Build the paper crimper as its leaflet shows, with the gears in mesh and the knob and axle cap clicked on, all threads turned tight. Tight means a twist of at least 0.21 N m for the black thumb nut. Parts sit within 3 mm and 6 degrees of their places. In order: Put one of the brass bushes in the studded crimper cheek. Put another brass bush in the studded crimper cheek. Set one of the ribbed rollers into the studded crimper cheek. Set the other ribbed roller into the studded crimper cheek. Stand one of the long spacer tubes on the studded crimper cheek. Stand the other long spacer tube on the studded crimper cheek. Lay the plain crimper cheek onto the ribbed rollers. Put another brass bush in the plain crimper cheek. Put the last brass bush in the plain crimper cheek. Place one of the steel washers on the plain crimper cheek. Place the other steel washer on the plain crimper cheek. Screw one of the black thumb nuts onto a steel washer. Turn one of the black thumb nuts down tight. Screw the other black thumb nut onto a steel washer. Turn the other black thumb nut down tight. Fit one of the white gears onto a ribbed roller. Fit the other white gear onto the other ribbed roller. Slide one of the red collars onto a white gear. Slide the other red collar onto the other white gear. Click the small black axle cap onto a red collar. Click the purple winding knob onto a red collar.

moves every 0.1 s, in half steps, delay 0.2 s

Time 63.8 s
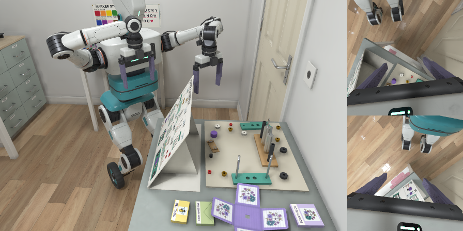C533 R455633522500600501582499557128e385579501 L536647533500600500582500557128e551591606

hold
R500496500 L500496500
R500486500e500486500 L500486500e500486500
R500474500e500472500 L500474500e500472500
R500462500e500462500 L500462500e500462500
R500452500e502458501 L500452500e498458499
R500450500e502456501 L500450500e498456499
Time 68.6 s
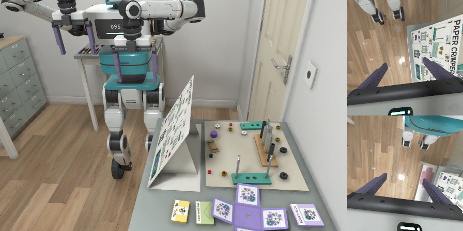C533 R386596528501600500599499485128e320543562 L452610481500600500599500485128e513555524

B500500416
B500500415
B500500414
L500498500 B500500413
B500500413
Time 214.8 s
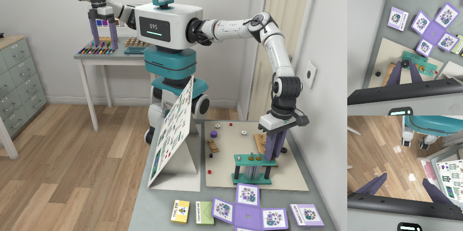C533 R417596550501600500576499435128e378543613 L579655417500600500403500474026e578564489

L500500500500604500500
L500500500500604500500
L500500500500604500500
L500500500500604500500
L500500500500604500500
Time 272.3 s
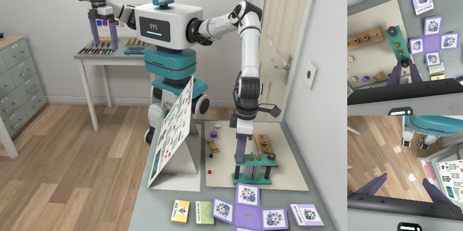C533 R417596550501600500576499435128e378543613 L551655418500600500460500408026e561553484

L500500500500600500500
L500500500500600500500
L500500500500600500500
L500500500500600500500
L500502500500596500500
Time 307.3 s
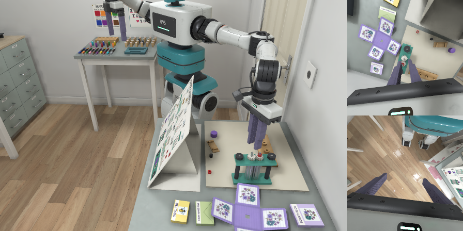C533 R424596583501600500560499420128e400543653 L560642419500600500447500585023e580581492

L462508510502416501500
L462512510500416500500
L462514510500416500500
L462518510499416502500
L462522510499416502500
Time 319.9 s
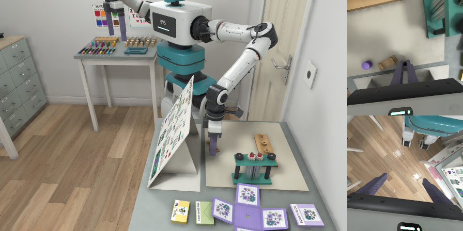C533 R424596583501600500560499420128e400543653 L534673448499600500488500401013e582570494

L548428448
L553432443
L553436442
L554440440
L554442440
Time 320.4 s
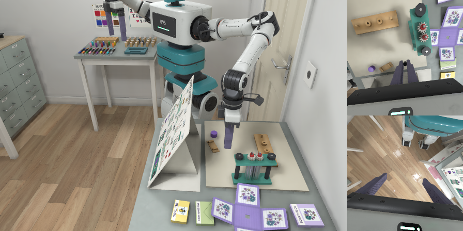C533 R425596583501600500560499420128e400543653 L547654433500600500488500401013e582564496

L551446443
L547454450498498499500
L535468461
L522478473
L512490486
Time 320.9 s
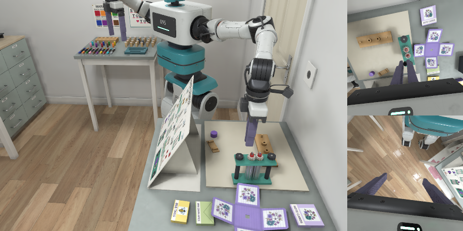C533 R425596583501600500560499420128e400543653 L560640419499600500489500401013e577567492

L504496493
L502498496
hold
hold
hold
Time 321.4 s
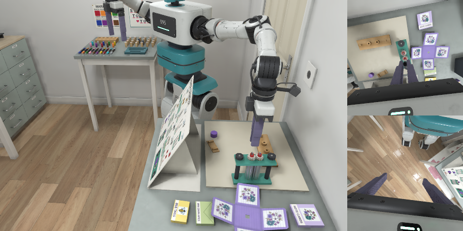C533 R425596583501600500560499420128e400543653 L562639417500600500489500401013e575566491

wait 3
L502518501
L502534501
L503538499
L500530500
L500520500
L500516500
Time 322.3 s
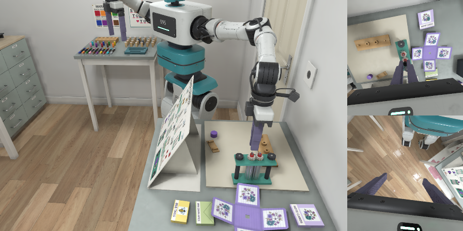C533 R425596583501600500560499420128e400543653 L562645417500600500489500401013e576569491

L500516500
L498516499
L500518500
L500516500
hold
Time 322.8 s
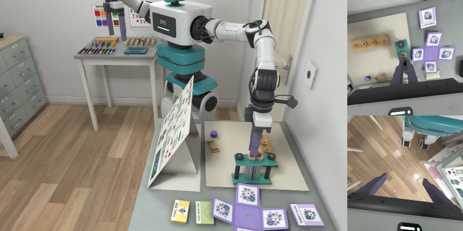C533 R425596583501600500560499420128e400543653 L562650417500600499489499401013e576570491

hold
L502510501
L502504501
L502498501
L502494501
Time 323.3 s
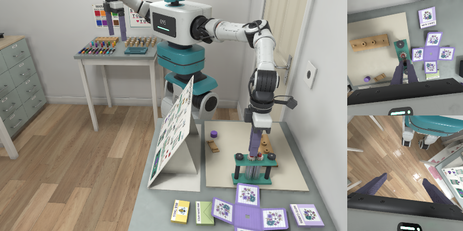C533 R424596583501600500560499420128e400543653 L562650417500600499489499401013e576570491

L500492500
hold
hold
hold
L500498500
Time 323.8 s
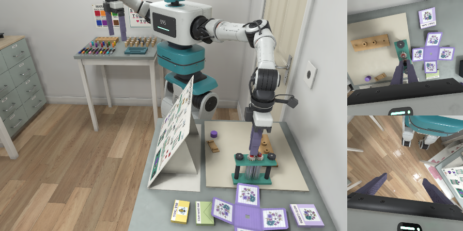C533 R425596583501600500560499420128e400543653 L562648417500600500489500401013e576570491

L500494500
hold
hold
hold
L500482500
L500464500
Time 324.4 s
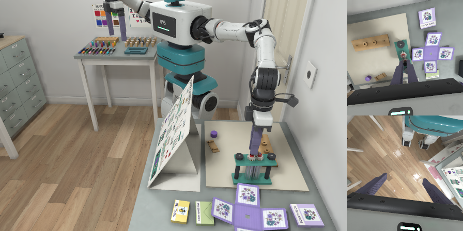C533 R425596583501600500560499420128e400543653 L562648417500600500489500401013e576569491

L499458502
L499468502
L500480500
hold
L500498500
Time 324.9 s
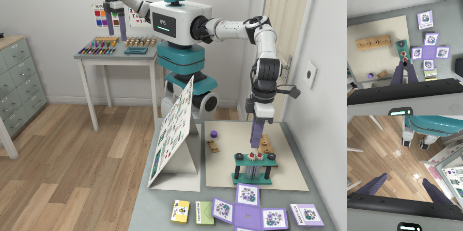C533 R425596583501600500560499420128e400543653 L562639417500600500489500401013e575566491

hold
hold
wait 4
L500516500
L500534500
L500536500
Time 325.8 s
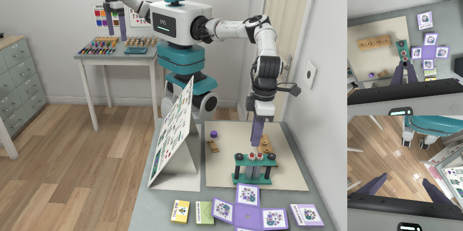C533 R425596583501600500560499420128e400543653 L562641417500600500489500401013e575566491

L500530500
L500522500
L500516500
L499514497
L498516499
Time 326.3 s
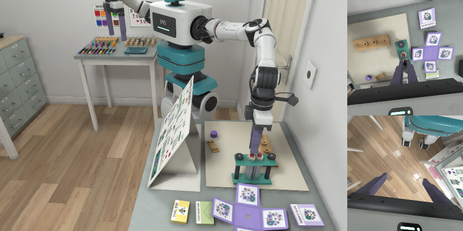C533 R425596583501600500560499420128e400543653 L562648417500600500489500401013e576569491

L500516500
L500514500
L502516501
L502514501
L502510501
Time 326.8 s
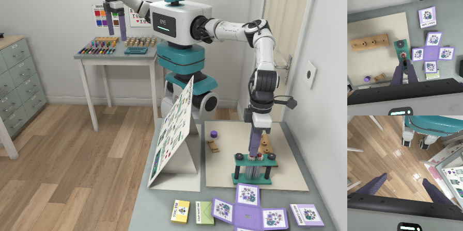C533 R424596583501600500560499420128e400543653 L562650417500600499489499401013e575570490

L502504501
L502498501
L502494501
L500492500
hold
hold
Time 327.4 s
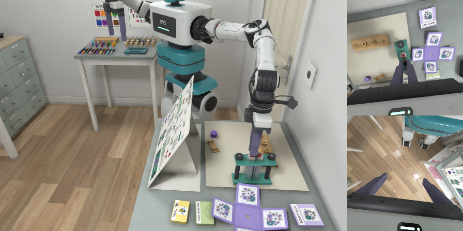C533 R425596583501600500560499420128e400543653 L562649417500600500489499401013e575569491

hold
hold
L500498500
L500494500
hold
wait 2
